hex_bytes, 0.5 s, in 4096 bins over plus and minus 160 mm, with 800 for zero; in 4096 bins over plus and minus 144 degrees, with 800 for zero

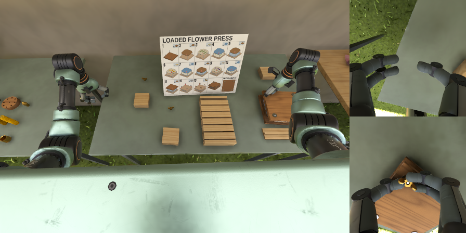R 509 627 452, 0 100 0, 79 0 61, 6, tips 0 -13 128, 12 5 128, -12 15 131. L -391 610 406, 0 100 0, 93 0 38, 30, tips 0 24 130, 12 -23 131, -12 -23 131. Base. Camera 683, 0 89 45, 100 0 0

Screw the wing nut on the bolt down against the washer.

7FA80C7EA8017FE81EFFF80074E85880081F80B8008DA88A800800800800800800C2A800800800800800800800800800800800800
